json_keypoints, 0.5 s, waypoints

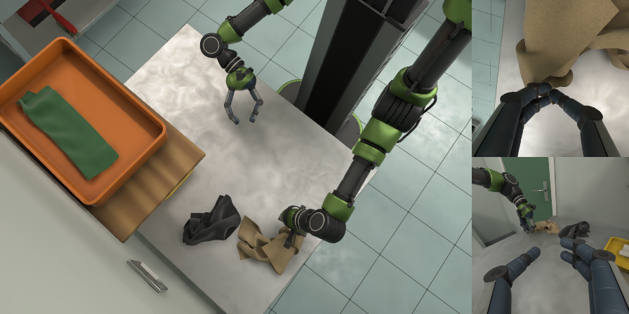R 366 -82 986, 67 70 -26, 72 -69 0, 30, tips 0 -24 146, 12 23 147, -12 23 147. L 495 232 850, -1 4 -100, 22 -97 -4, 0, tips 0 7 145, 12 -7 147, -12 -4 146. Base. Camera 729 210 2141, -21 -19 -96, -66 75 0
{"right": {"points": [286.0, -165.4, 1016.9, 348.4, -64.4, 986.2, 384.4, -99.1, 986.1], "thumb": [0.0, -24.2, 145.7], "index": [11.5, 23.4, 146.9], "middle": [-11.5, 22.6, 147.2]}, "left": {"points": [496.2, 227.7, 970.4, 497.6, 222.3, 850.1, 493.2, 241.8, 850.8], "thumb": [0.0, 6.8, 144.9], "index": [11.5, -7.1, 146.5], "middle": [-11.5, -4.2, 146.2]}, "base": [0.0, 0.0, 0.000]}

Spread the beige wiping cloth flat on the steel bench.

{"right": {"points": [285.9, -165.4, 1016.9, 348.2, -64.4, 986.2, 384.4, -99.3, 986.0], "thumb": [0.0, -24.4, 145.2], "index": [11.5, 23.2, 145.9], "middle": [-11.5, 22.5, 147.2]}, "left": {"points": [487.4, 224.2, 1001.5, 492.1, 218.7, 881.3, 487.6, 238.2, 881.9], "thumb": [0.0, -17.7, 130.4], "index": [11.5, 13.7, 135.8], "middle": [-11.5, 14.5, 136.1]}, "base": [-0.2, 0.0, 0.000]}
